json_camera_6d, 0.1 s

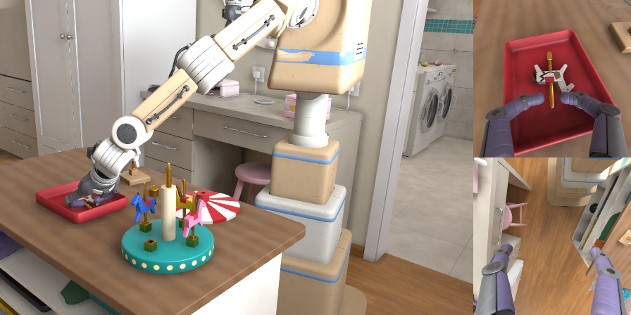R -19 -409 1591, -5 95 30, -39 26 -89, 126, tips 0 -74 146, 0 74 147. L -371 115 1076, -48 50 72, 77 -15 62, 23, tips 0 20 130, 0 -19 131. Base. Camera 1177, 5 -95 -30
{"right": {"position": [-0.019, -0.409, 1.591], "rotation": [0.920, 0.159, -0.358, -0.388, 0.255, -0.886], "gripper": 0.126, "thumb": [0.000, -0.074, 0.146], "index": [0.000, 0.074, 0.147]}, "left": {"position": [-0.371, 0.115, 1.076], "rotation": [-0.420, -0.851, 0.316, 0.770, -0.149, 0.620], "gripper": 0.023, "thumb": [0.000, 0.020, 0.130], "index": [0.000, -0.019, 0.131]}, "base": [0.000, 0.000, 0.000]}

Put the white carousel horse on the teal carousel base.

{"right": {"position": [-0.019, -0.409, 1.591], "rotation": [0.920, 0.160, -0.357, -0.388, 0.256, -0.885], "gripper": 0.126, "thumb": [0.000, -0.074, 0.146], "index": [0.000, 0.074, 0.147]}, "left": {"position": [-0.371, 0.105, 1.073], "rotation": [-0.420, -0.851, 0.316, 0.770, -0.149, 0.620], "gripper": 0.023, "thumb": [0.000, 0.020, 0.130], "index": [0.000, -0.019, 0.130]}, "base": [0.000, 0.000, 0.000]}
